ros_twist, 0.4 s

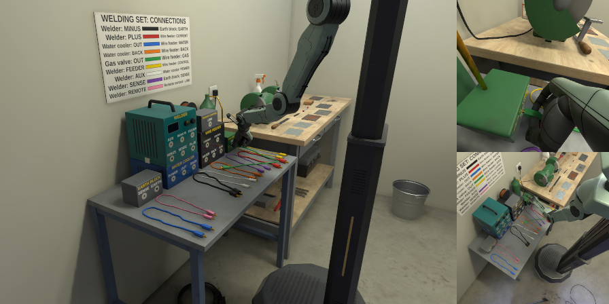R 596 -346 826, 43 13 -89, -18 -96 -22, 2, tips 20 41 127, 24 70 130, 8 54 75, -13 51 67. Base. Camera -165 1213 1480, 43 -83 -37, -89 -46 0

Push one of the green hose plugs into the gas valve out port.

twist: {linear: {x: 0.007, y: 0.013, z: 0.005}, angular: {x: 0.00, y: 0.00, z: 0.00}}
gripper: {position: 0.000}
thumb: {thumb_x: 0.000, thumb_y: 0.000, thumb_z: 0.000}
index: {index_x: 0.000, index_y: 0.000, index_z: 0.000}
middle: {middle_x: 0.000, middle_y: 0.000, middle_z: 0.000}
ring: {ring_x: 0.000, ring_y: 0.000, ring_z: 0.000}
cmd_vel: {linear: {x: 0.000, y: 0.000}, angular: {z: 0.000}}
